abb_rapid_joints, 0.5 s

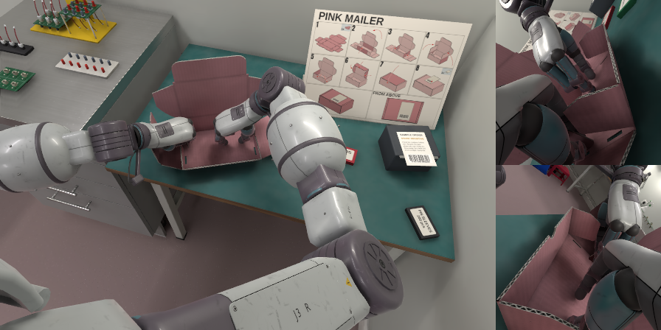R joints 47 38 -41 82 87 -74 -95, 674 -201 24, 26 11 -96, -33 94 1, 15, tips 21 32 153, 23 82 155, 9 54 93. L joints 44 28 -66 105 -1 -47 19, 642 -68 29, 53 6 -85, -54 79 -28, 0, tips 19 -48 152, 25 -64 155, 9 -56 79. Torso joints 549. Base. Camera 103 -372 740, 56 12 -82, 21 -98 0
T_ROB_R: MoveAbsJ [46.8,38.3,-41.3,81.7,87.5,-74.3,-95.0], vmax, fine, tool0;
T_ROB_R: g_MoveTo 15.3;
T_ROB_R: Set_thumb [21.0,32.4,153.4];
T_ROB_R: Set_index [22.8,82.1,155.3];
T_ROB_R: Set_middle [8.7,54.1,92.5];
T_ROB_L: MoveAbsJ [44.0,28.5,-66.3,104.8,-0.9,-46.5,19.4], vmax, fine, tool0;
T_ROB_L: g_MoveTo 0.0;
T_ROB_L: Set_thumb [18.8,-47.7,151.9];
T_ROB_L: Set_index [25.0,-64.3,155.0];
T_ROB_L: Set_middle [8.6,-55.7,78.9];
Set_torso [548.7];
Set_base [0.0,0.0,0.0];

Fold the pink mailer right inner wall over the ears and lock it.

T_ROB_R: MoveAbsJ [47.2,38.3,-41.3,81.5,87.2,-74.5,-93.7], vmax, fine, tool0;
T_ROB_R: g_MoveTo 18.5;
T_ROB_R: Set_thumb [27.0,32.0,153.9];
T_ROB_R: Set_index [21.8,89.0,155.3];
T_ROB_R: Set_middle [8.7,53.8,92.4];
T_ROB_L: MoveAbsJ [43.8,28.0,-66.3,102.6,-1.2,-44.8,19.4], vmax, fine, tool0;
T_ROB_L: Set_thumb [22.7,-63.6,146.3];
T_ROB_L: Set_index [28.0,-44.7,147.1];
T_ROB_L: Set_middle [8.7,-55.1,78.8];
Set_torso [545.9];
Set_base [0.1,-0.1,0.0];
